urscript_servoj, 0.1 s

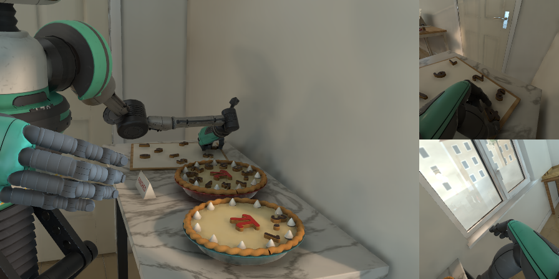R joints -10 43 41 134 -96 61 -124, 420 -284 327, 35 85 -39, 93 -35 7, 96, tips 15 -12 123, 21 106 124, 4 106 125, -13 107 122, -28 104 102. L joints 0 47 32 64 -12 -98 150, 179 809 22, 0 65 -76, 100 -1 -1, 19, tips 15 -23 124, 15 -71 126, 6 -43 74, -10 -40 66, -21 -39 59. Torso joints 307. Base. Camera 704 -654 473, -34 90 -27, 93 36 3
servoj([-0.1738, 0.7450, 0.7242, 2.3368, -1.6687, 1.0696, -2.1598]) # right
rq_move(0) # right
set_thumb([0.015, -0.012, 0.123]) # right
set_index([0.021, 0.106, 0.124]) # right
set_middle([0.004, 0.106, 0.125]) # right
set_ring([-0.013, 0.107, 0.122]) # right
set_little([-0.028, 0.104, 0.102]) # right
servoj([0.0073, 0.8254, 0.5508, 1.1206, -0.2014, -1.7057, 2.6148]) # left
rq_move(204) # left
set_thumb([0.015, -0.023, 0.124]) # left
set_index([0.015, -0.071, 0.126]) # left
set_middle([0.006, -0.043, 0.074]) # left
set_ring([-0.010, -0.040, 0.066]) # left
set_little([-0.021, -0.039, 0.059]) # left
set_torso([0.307])
set_base([0.000, 0.000, 0.0000])

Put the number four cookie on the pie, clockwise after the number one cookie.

servoj([-0.1735, 0.7455, 0.7239, 2.3373, -1.6693, 1.0694, -2.1590]) # right
servoj([0.0089, 0.8260, 0.5492, 1.1172, -0.2014, -1.7043, 2.6150]) # left
rq_move(214) # left
set_thumb([0.014, -0.027, 0.124]) # left
set_index([0.015, -0.065, 0.126]) # left
set_base([0.000, 0.000, 0.0001])
